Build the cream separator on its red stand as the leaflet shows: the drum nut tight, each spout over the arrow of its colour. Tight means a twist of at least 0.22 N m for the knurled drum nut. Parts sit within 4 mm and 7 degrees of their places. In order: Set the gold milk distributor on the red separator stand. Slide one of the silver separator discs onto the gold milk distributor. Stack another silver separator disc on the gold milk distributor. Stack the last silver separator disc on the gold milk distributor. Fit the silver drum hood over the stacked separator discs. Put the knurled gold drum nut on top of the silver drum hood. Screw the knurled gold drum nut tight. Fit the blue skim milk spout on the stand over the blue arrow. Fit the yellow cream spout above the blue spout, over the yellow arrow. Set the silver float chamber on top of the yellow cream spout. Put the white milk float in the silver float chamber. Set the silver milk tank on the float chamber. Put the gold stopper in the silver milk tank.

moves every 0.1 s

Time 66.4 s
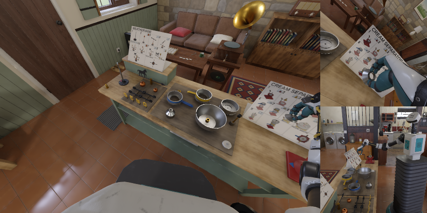C551 R681625332506600497549500587025t515527624i524567625m506568626r490543556l478542551e610591259

B466478452
B470480456
R498498499 B474482461
B477484466
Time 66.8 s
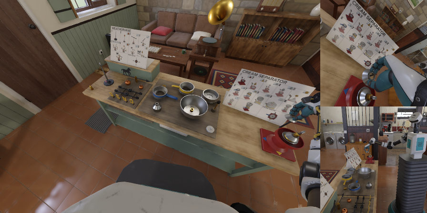C551 R681625332506600497549500587025t515527624i524567625m506568626r490543556l478542551e611591258

B481487473
B485490479
B490493485
B495496492
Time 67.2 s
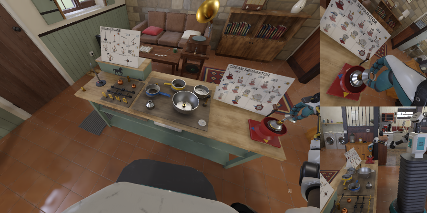C551 R681625332506600497549500587025t515527624i524567625m506568626r490543556l478542551e612591256

Rt501508498m500495498
hold
hold
hold
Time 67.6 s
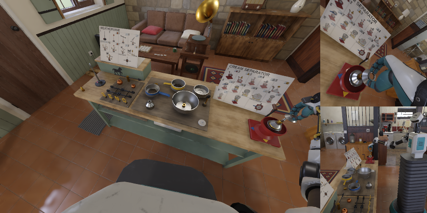C552 R681625332506600497549500587026t515526624i524566625m506567625r490543556l478542551e613591254

hold
hold
hold
hold
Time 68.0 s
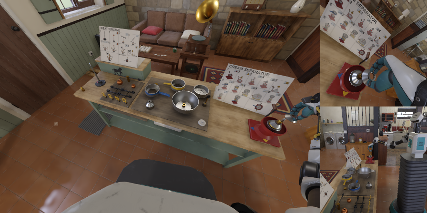C552 R681625332506600497549500587026t515526624i524566625m506567625r490543556l478542551e613591255

R497506505501500498500
R496516509502500496500
R496524507502500497500
R497525502
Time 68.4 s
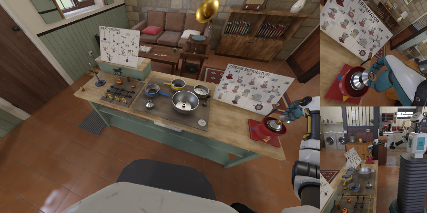C552 R681632335509600499549496587026t515526624i524566625m506567625r490543556l478542551e610594256

R498524499
R498521499500500499500
R499517499
R499514499
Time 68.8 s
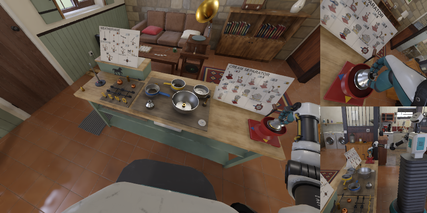C552 R681642335510599499549496587026t515526624i524566625m506567625r490543556l478542551e608597257

R498510499
R498507499
R498503498
hold
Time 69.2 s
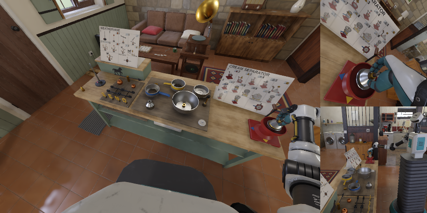C552 R680645335510599499549496587026t515526624i524566625m506567625r490543556l478542551e607598257

hold
R499499499t501510498i500495499
hold
hold
R498498499t501505499i499498499m500498499
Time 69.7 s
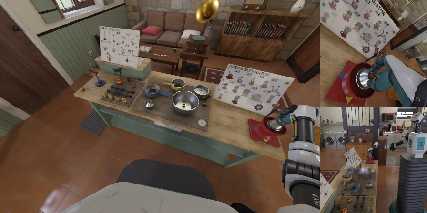C552 R681645335510599499549496587025t515526624i524566625m506567625r490543556l478542551e607598257

Rt500501500i499500500m499500500
R499497499t500498500i500502500m500502500
R499495499t500496500i500504500m500504500
R499481499t500491500i500510500m501509500r500499502l500499501
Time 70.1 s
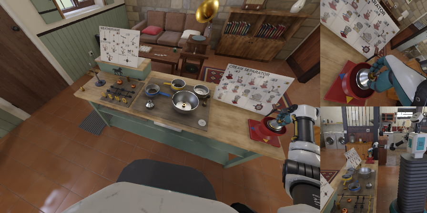C552 R681644335510599499549496587030t515524625i524568625m506570625r490543556l478542551e607598257

R496466500m500507500r501497503l501498505
R486460504500499500500t500495500i500505500r500498506l500499503
R472466510500498501500r500499504l501498503
R459478516500495502500r500500503l501498503
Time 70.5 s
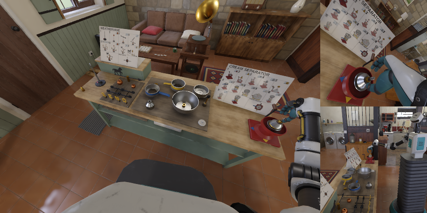C552 R675631337510599499548496588045t515517625i524577625m506576625r490540561l478540555e609597255

R450489520500493503500r500500502
R446496522500491504500r500500502
R445498523500491504500r500500502l500500502
R446498523500491504500r500500502
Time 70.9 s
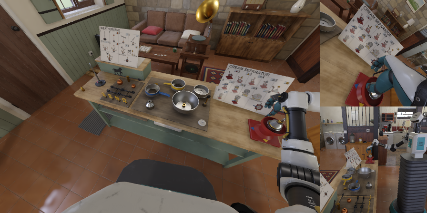C552 R655629345506600500538498593045t515516625i524577625m506576625r490540564l479538558e604602256

R446498522500491504500
R448498521500491504500r500501501l500501501
R453498519500492504500
R471498512r500500501
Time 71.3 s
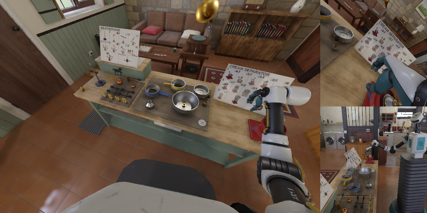C552 R634629354501600500526500597045t515516625i524577625m506576625r490540566l478539560e595608263

R488498504
hold
hold
hold
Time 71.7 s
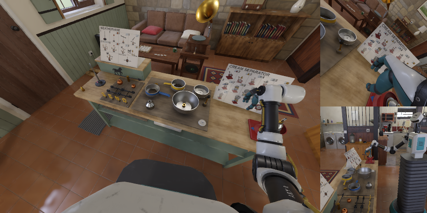C552 R631629355500600500525500597045t515516625i524577625m506576625r490540566l478539560e594608264

B500501503
B499503513
B497507527
B495510541
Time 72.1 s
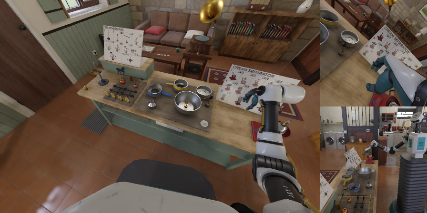C552 R631629355499600500525500597045t515516625i524577625m506576625r490540566l478539560e593608264

B493513553
B492515563
B491517570
B491519576
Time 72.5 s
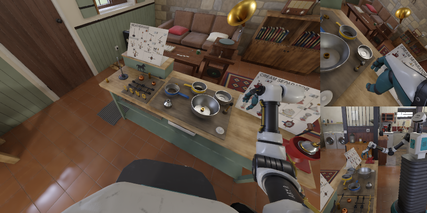C552 R631629355500600500525500597045t515516625i524577625m506576625r490540566l478539560e594608264

B491519577
B491518575
B491517570
B492515562
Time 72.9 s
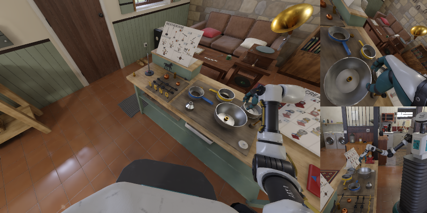C552 R631629355500600500525500597045t515516625i524577625m506576625r490540566l478539560e594608264

B494513553
B495510541
B497506527
hold
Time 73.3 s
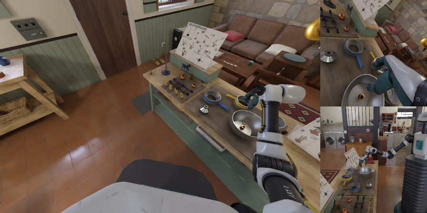C552 R632629355500600500525500597045t515516625i524577625m506576625r490540566l478539560e595608264

hold
hold
hold
hold
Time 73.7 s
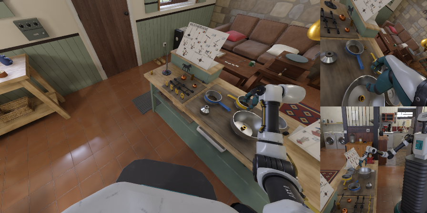C552 R631629355499600500525500597045t515516625i524577625m506576625r490540566l478539560e593608264

hold
hold
hold
R485506506500498500500
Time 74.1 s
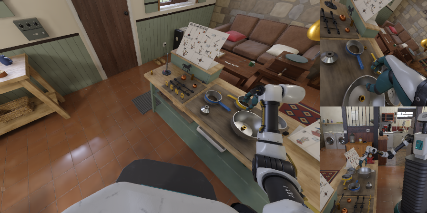C552 R631629355500600500525500597045t515516625i524577625m506576625r490540566l478539560e594608264

R470514514500495500500
R457521521500493500500
R454522523500493499500
R452524523500492499500
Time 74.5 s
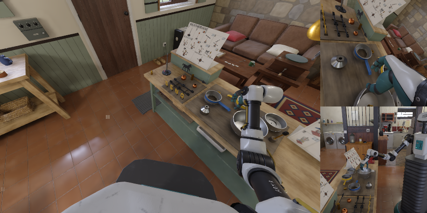C552 R617637363500600500517500599045t515516625i524577625m506576625r490540566l478539560e582613270

R452524522500492500500
R452524522500492500500
R453524523501492500500
R456522521501493500500
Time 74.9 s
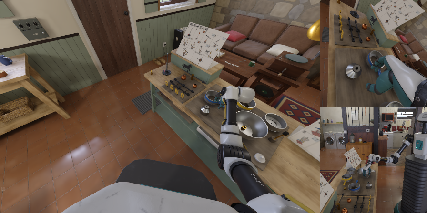C552 R598648373500600500505500600045t515516625i524577625m506576625r490540566l478539560e568615277

R463518517500494500500
R477510510
hold
hold
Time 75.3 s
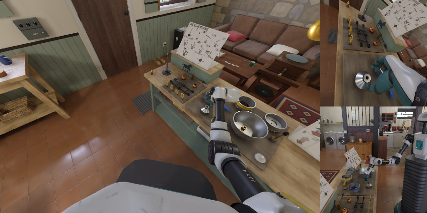C552 R588653377500600500500500600045t515516625i524577625m506576625r490540566l478539560e561615280

hold
hold
R499510500
R500521500500500499500
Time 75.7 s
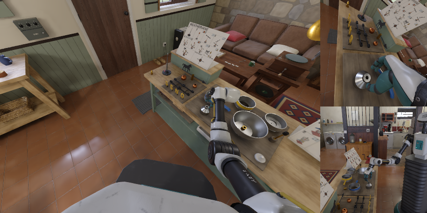C552 R588654378500600500500500600045t515516625i524577625m506576625r490540566l478539560e561615280

R500524499
R500517499
R499509499
hold
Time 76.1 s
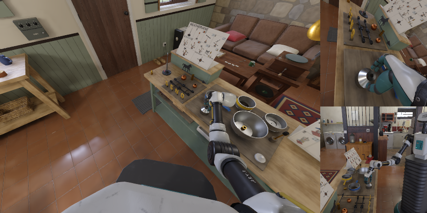C552 R588663377500600500500500600045t515516625i524577625m506576625r490540566l478539560e561615279

hold
hold
R498498500501500500500t500506500i500495500m500496500
R498499500
Rt500505500i500495500m500496500
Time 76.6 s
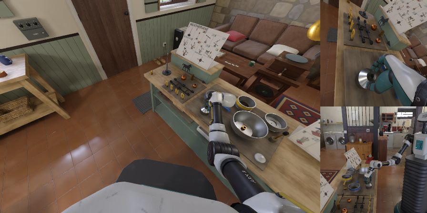C552 R588663378500600500500500600038t515520625i524573625m506573625r490540566l478539560e560615279

Rt500505500i500495500m500496500
Rt500505500i500495500m500496500
Rt500505500i500495500m500496500
Rt500505500i500495500m500496500
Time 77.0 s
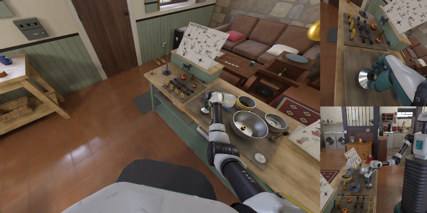C552 R588663378500600501500499600027t515525625i524567626m506568625r490540566l478539560e560615279

Rt500500499i500499500m500496501
Rt500504499i499498500m500499500
Rt501511497i499495498m500497498r500500498l501500498
Rt501515497i499493498m500496498r500500497
R500495499r500500497l501500497
R501481498r500500497
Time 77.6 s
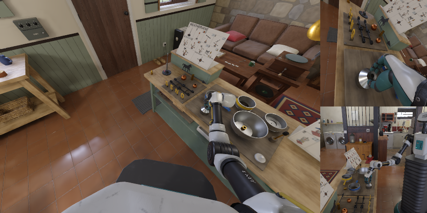C552 R588663377500600500500500600025t515527624i524566625m506567625r490540564l479539557e560615279

R504464497t501514497i499492498m500494498r500500497l501500497
R512453492t501515496i499491498m500493497r500500497
R521451487t502517495m500492497r500500497l500500498
R532458481i498490497r500500497l500500498
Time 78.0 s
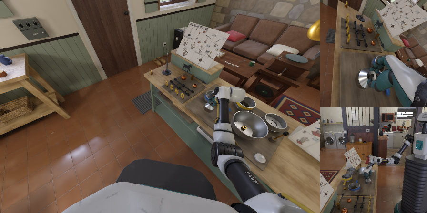C552 R593648375501600501500499600024t515528625i524566626m506567625r490540560l479539554e565615278

R540466477l500500498
R545474474r500501498l500501498
R546477474
R545479474500499500500
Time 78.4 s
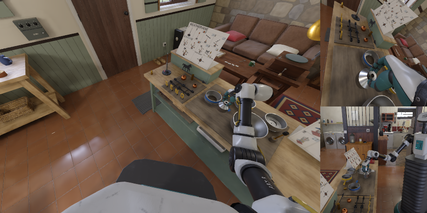C552 R611637365500600501500499600024t515528625i524566625m506567625r491540557l479540552e581612272

R545478473r499501499l500501499
R546478473
R546479474
R546479474r500502499l500501500
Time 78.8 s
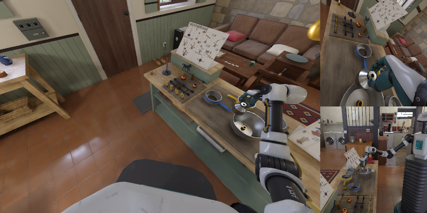C552 R630629355500600501499499600024t515528625i524566625m506567625r490541556l478541551e597606263

R546479474
R546478473
R545479473
R546478473
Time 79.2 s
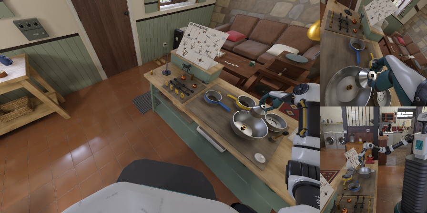C552 R649622344500600501499499600024t515528625i524566625m506567625r490543556l478542551e609596255

R546478473
R544479474
R538481477
R523487485
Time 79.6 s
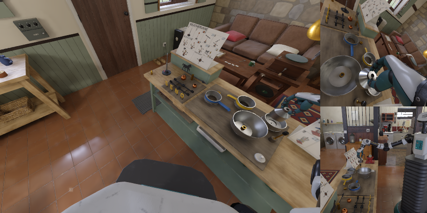C552 R668614335500600501499499600024t515528625i524566625m506567625r490543556l478542551e616585254

R508493494
hold
R497497499
hold
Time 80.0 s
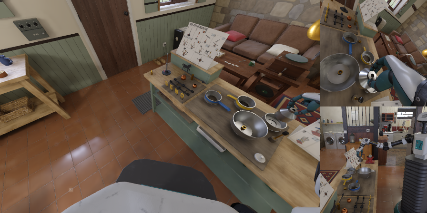C552 R670613333500600501499499600024t515528625i524566625m506567625r490543556l478542551e616583255

hold
B500498497
B500494487
R499498499500499500500 B500488472
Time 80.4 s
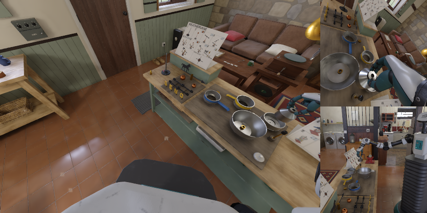C552 R670613333501600501499499600024t515528625i524566625m506567625r490543556l478542551e617583254

B500481457
R501498497 B500475445
B500471436
B499468429
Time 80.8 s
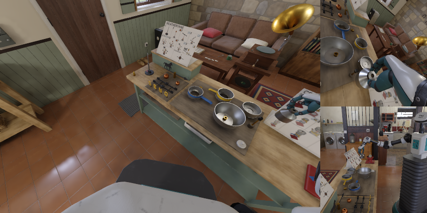C552 R671613333500600500498500600024t515528625i524566625m506567625r490543556l478542551e617583255

B499467426
B499466425
B499468428
B499471434
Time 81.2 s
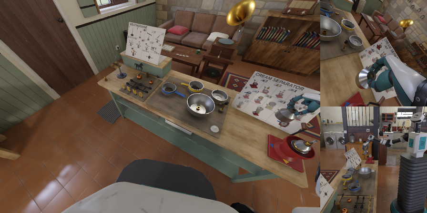C552 R670613333500600501498499600024t515528625i524566625m506567625r490543556l478542551e616583255

B499475443
B500480455
B500486469
B500492483
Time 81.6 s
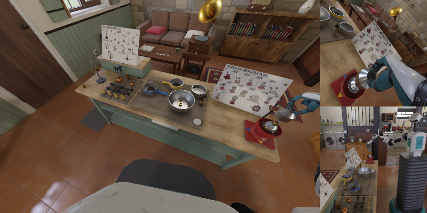C551 R669613333500600501498499600024t515528625i524566625m506567625r490543556l478542551e615583255

hold
hold
hold
hold
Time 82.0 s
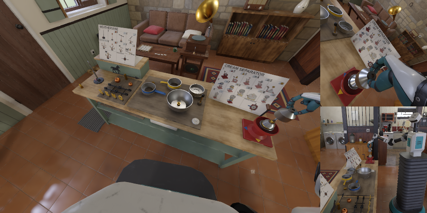C552 R670613333500600501498499600024t515528625i524566625m506567625r490543556l478542551e617583255

hold
hold
hold
hold
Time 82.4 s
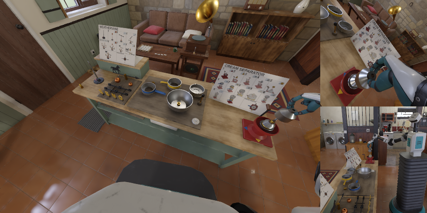C552 R670613333500600501498499600024t515528625i524566625m506567625r490543556l478542551e616583255

hold
hold
R496507501
R495517502
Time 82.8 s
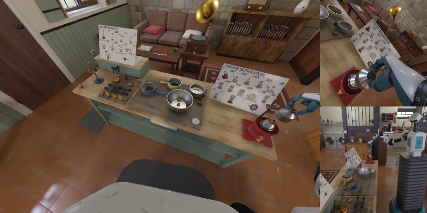C552 R670614334500600501498499600024t515528625i524566625m506567625r490543556l478542551e616584255

R495528502
R498532500
R498530499
R498524498
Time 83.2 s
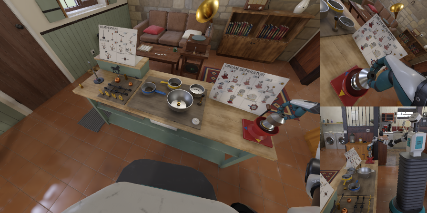C552 R669628334500600500498500600024t515528625i524566625m506567625r490543556l478542551e614588255

R498512498
hold
hold
hold
